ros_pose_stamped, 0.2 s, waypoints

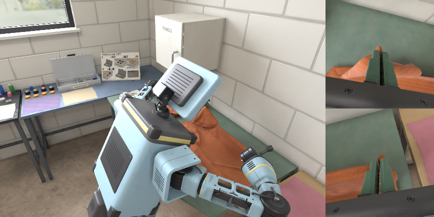R 611 -276 93, 76 0 -65, 0 -100 0, 4. L 606 228 206, 65 0 -76, -1 -100 0, 3. Base. Camera -259 -724 950, 40 75 -52, 88 -48 -1
right_pose: {position: {x: 0.6106, y: -0.2758, z: 0.0932}, orientation: {x: 0.908, y: -0.001, z: 0.420, w: 0.000}}
right_gripper: {position: 0.0045}
left_pose: {position: {x: 0.6062, y: 0.2281, z: 0.2061}, orientation: {x: 0.937, y: -0.003, z: 0.349, w: 0.000}}
left_gripper: {position: 0.0027}
base: {forward: 0.0000, left: 0.0000, turn_left: 0.000}

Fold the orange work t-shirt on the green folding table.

right_pose: {position: {x: 0.6233, y: -0.2757, z: 0.0806}, orientation: {x: 0.902, y: -0.001, z: 0.433, w: 0.000}}
right_gripper: {position: 0.0060}
left_pose: {position: {x: 0.6382, y: 0.2282, z: 0.1796}, orientation: {x: 0.936, y: -0.002, z: 0.352, w: 0.000}}
left_gripper: {position: 0.0000}
base: {forward: -0.0007, left: 0.0001, turn_left: 0.000}
